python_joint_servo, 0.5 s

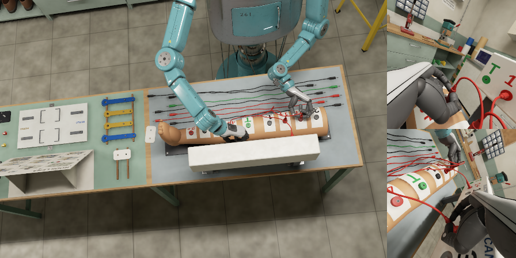R joints 72 28 -69 63 96 -57 -76, 608 -135 196, 35 1 -94, -2 100 0, 1, tips 19 35 107, 19 57 107, 7 46 63. L joints 15 7 -44 96 -59 -78 151, 524 137 160, 91 -15 -38, -18 -98 -5, 0, tips 20 -38 106, 19 -58 108, 7 -45 64. Torso joints 390. Base. Camera 1070 -141 1808, -32 -10 -94, 8 99 -13
right.servo_j([1.257, 0.497, -1.212, 1.092, 1.679, -0.994, -1.320])
right.gripper.move(0.001)
right.move_thumb(0.019, 0.035, 0.107)
right.move_index(0.019, 0.057, 0.107)
right.move_middle(0.007, 0.046, 0.063)
left.servo_j([0.260, 0.129, -0.771, 1.683, -1.022, -1.357, 2.627])
left.gripper.move(0.000)
left.move_thumb(0.020, -0.038, 0.106)
left.move_index(0.019, -0.058, 0.108)
left.move_middle(0.007, -0.045, 0.064)
torso.move(0.390)
base.move(0.000, 0.000, 0.000)

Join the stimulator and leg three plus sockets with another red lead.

right.servo_j([1.271, 0.463, -1.197, 1.007, 1.691, -1.006, -1.370])
right.gripper.move(0.000)
right.move_thumb(0.021, 0.060, 0.089)
right.move_index(0.023, 0.035, 0.090)
left.servo_j([0.253, 0.124, -0.776, 1.650, -1.024, -1.347, 2.651])
left.move_thumb(0.021, -0.060, 0.089)
left.move_index(0.024, -0.035, 0.090)
left.move_middle(0.007, -0.045, 0.063)
